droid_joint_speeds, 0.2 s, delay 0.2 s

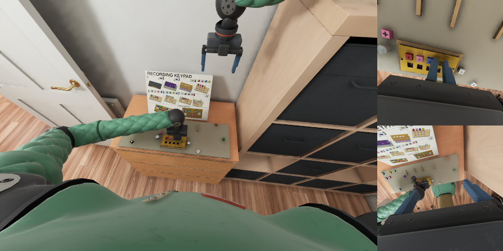R joints 127 30 -125 120 113 -64 74, 637 -61 460, 0 0 -100, 0 -100 0, 110. L joints 38 42 -73 121 47 -91 71, 524 109 49, 0 0 -100, -2 -100 0, 13. Torso joints 838. Camera 133 8 804, 54 5 -84, 10 -100 0

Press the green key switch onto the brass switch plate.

[0.00, 0.00, 0.00, 0.00, 0.00, 0.00, 0.00, 0.00, 0.08, -0.18, -0.03, -0.06, 0.02, -0.10, 0.14, 0.88, 0.002]
